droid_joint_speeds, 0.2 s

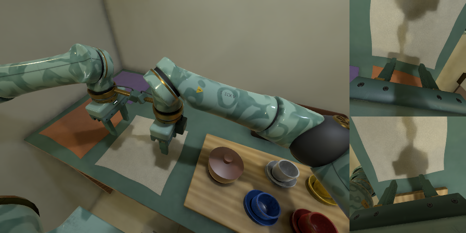R joints 95 -10 -80 88 -143 125 142, 397 130 93, -1 1 -100, 100 1 -1, 55. L joints 90 75 -72 132 130 -118 7, 395 311 97, 0 0 -100, -100 0 0, 56. Torso joints 216. Base. Head 22 47. Camera 195 30 448, 63 25 -73, 37 -93 0

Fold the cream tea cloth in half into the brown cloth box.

[-0.26, -0.07, -0.21, -0.13, -0.14, -0.23, 0.05, 0.50, -0.44, 0.05, -0.07, -0.05, -0.63, 0.44, -0.31, 0.49, 0.000, 0.000, 0.000, 0.00, 0.00, 0.00]
